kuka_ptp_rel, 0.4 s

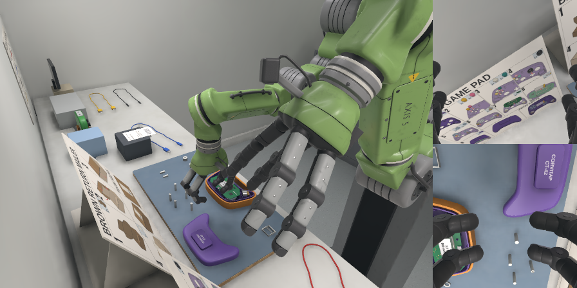R joints -26 10 64 25 43 -123 46, 540 22 117, -1 0 -100, 93 38 -1, 45, tips 18 -31 131, 18 31 131, -18 30 131, -18 -30 131. L joints 23 6 58 93 119 159 169, 555 361 400, 64 12 -76, -16 -94 -29, 126, tips 18 74 147, 18 -74 147, -18 -74 147, -18 74 147. Torso joints 767. Base. Camera 654 596 622, -19 -84 -51, -98 22 0

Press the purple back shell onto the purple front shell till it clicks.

R: PTP_REL {A1 -4.13, A2 20.58, A3 -17.77, A4 -8.23, A5 -4.76, A6 8.51, A7 1.78}
L: PTP_REL {A1 -0.06, A2 -0.19, A3 0.25, A4 0.02, A5 -0.15, A6 0.11, A7 -0.09}
